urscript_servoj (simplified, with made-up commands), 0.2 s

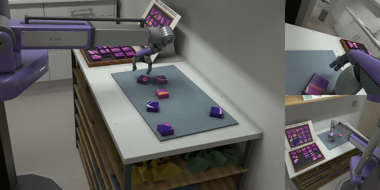R joints -38 85 233 29 -109 -128, 500 444 67, 0 1 -100, -98 19 0, 60, tips 15 10 122, 24 85 123, 6 85 123, -8 31 79, -18 32 70. Torso joints 695. Base. Camera 893 -1068 827, -21 84 -50, 96 27 5
servoj([-0.6585, 1.4769, 0.233, 0.5032, -1.8948, -2.2361])
rq_move(92)
set_thumb([0.015, 0.010, 0.122])
set_index([0.024, 0.085, 0.123])
set_middle([0.006, 0.085, 0.123])
set_ring([-0.008, 0.031, 0.079])
set_little([-0.018, 0.032, 0.070])
set_torso([0.695])
set_base([0.000, 0.000, 0.0000])

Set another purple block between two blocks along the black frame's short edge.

servoj([-0.6401, 1.4647, 0.242, 0.4744, -1.9113, -2.2867])
rq_move(91)
set_ring([-0.008, 0.031, 0.078])
set_little([-0.018, 0.032, 0.071])
